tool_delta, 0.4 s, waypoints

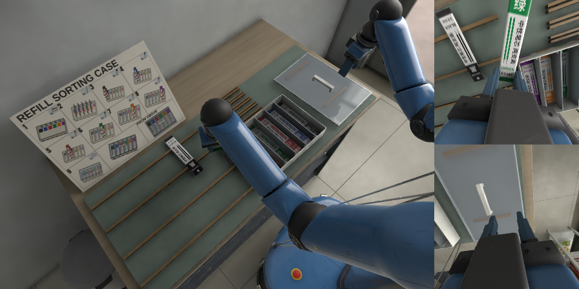R 419 721 689, -7 99 8, 76 0 65, 44. L -35 748 409, -4 99 16, 98 0 22, 33. Base. Camera 830, -4 87 48, 100 5 0

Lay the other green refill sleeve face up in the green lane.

R500500500500501499500 L519537503487500579467 B500500500
